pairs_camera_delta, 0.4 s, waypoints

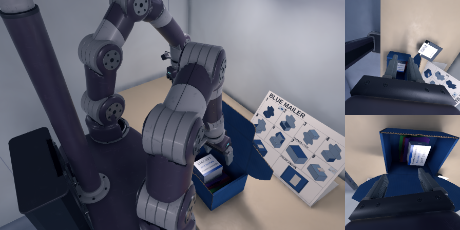R 172 147 928, 25 62 74, -71 -40 58, 82. L 30 -97 1050, 2 76 65, 85 -35 39, 28. Base. Camera 951, -3 -75 -66

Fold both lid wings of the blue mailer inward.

R: position x=+30 y=+0 z=-42 rotation rx=-5.5 ry=-12.6 rz=-8.2 grip=-8 | L: position x=+16 y=+2 z=+5 rotation rx=+0.1 ry=+0.1 rz=-0.1 | base forward=+0 left=+0 turn_left=+0.0
